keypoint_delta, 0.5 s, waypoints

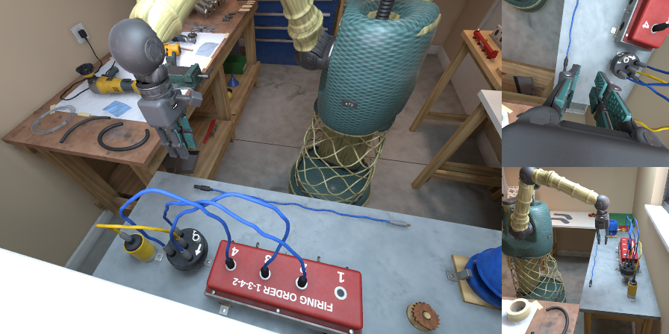R -201 402 389, 3 100 -7, -28 -6 -96, 28. Base. Camera 1536, -6 79 61, 100 8 0

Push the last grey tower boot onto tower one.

R620512409560478401535457416 B500500500
